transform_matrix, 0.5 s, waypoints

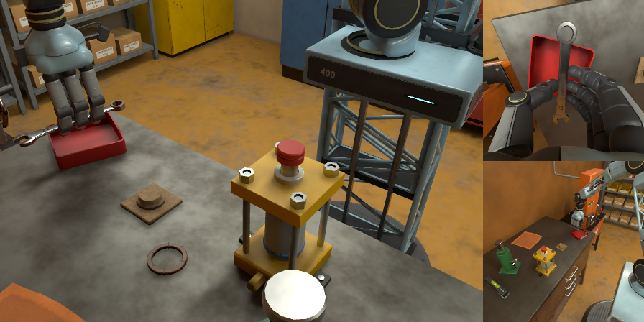R 619 -354 976, -2 3 -100, 23 97 3, 11, tips 0 -20 176, 30 15 178, 0 15 178, -30 14 178. Base. Camera 1010 342 1398, -65 -49 -58, -61 79 0
matrix: -0.972 0.234 -0.016 0.619 0.234 0.972 0.031 -0.354 0.023 0.026 -0.999 0.976; gripper: 0.011; thumb: 0.000 -0.020 0.176; index: 0.030 0.015 0.178; middle: 0.000 0.015 0.178; ring: -0.030 0.014 0.178
base: 0.000 0.000 0.000

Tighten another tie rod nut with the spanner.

matrix: -0.995 0.102 -0.016 0.572 0.101 0.994 0.046 -0.244 0.020 0.044 -0.999 1.005; gripper: 0.000; thumb: 0.000 0.004 0.165; index: 0.030 0.005 0.174; middle: 0.000 0.001 0.172; ring: -0.030 0.002 0.173
base: 0.000 0.000 -0.001
